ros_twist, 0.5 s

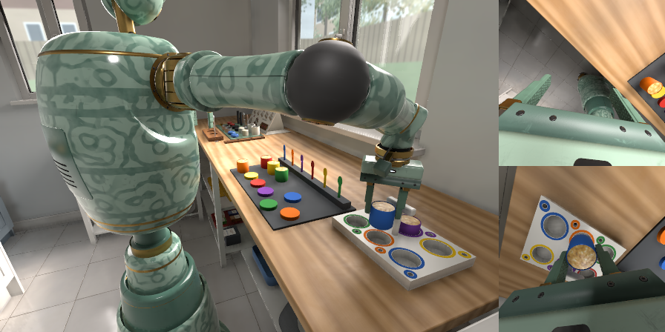R 292 -580 109, 1 1 -100, -25 97 1, 50. L 469 279 188, 0 0 -100, 0 -100 0, 110. Base. Camera -270 -686 419, 69 63 -36, 66 -75 -4

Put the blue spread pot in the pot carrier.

right_twist: {linear: {x: -0.050, y: -0.117, z: -0.047}, angular: {x: -0.02, y: 0.00, z: -0.02}}
right_gripper: {position: 0.047}
left_twist: {linear: {x: 0.000, y: 0.000, z: 0.000}, angular: {x: 0.00, y: 0.00, z: 0.00}}
left_gripper: {position: 0.110}
cmd_vel: {linear: {x: 0.000, y: 0.000}, angular: {z: 0.000}}
